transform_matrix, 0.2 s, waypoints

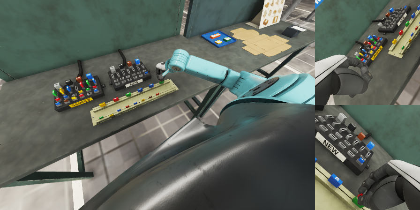R 483 -352 73, 7 -1 -100, 98 -16 7, 0, tips 15 39 125, 24 55 125, 6 54 126. L 365 302 238, 0 0 -100, -91 42 0, 0, tips 33 -78 95, 29 -110 121, 6 -40 64. Base. Camera 111 -42 528, 43 -33 -84, -61 -80 0
right matrix: 0.163 0.984 0.067 0.483 0.987 -0.162 -0.014 -0.352 -0.003 0.069 -0.998 0.073; gripper: 0.000; thumb: 0.015 0.039 0.125; index: 0.024 0.055 0.125; middle: 0.006 0.054 0.126
left matrix: -0.421 -0.907 -0.001 0.365 -0.907 0.421 0.002 0.302 -0.001 0.001 -1.000 0.238; gripper: 0.000; thumb: 0.033 -0.078 0.095; index: 0.029 -0.110 0.121; middle: 0.006 -0.040 0.064
base: 0.000 0.000 0.000

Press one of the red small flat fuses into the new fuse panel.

right matrix: 0.163 0.984 0.073 0.527 0.987 -0.163 -0.014 -0.318 -0.002 0.074 -0.997 0.081; thumb: 0.016 0.052 0.120; index: 0.023 0.049 0.122; middle: 0.005 0.048 0.123
left matrix: -0.421 -0.907 -0.001 0.365 -0.907 0.421 0.000 0.302 0.000 0.001 -1.000 0.238; index: 0.029 -0.109 0.121; middle: 0.005 -0.040 0.064
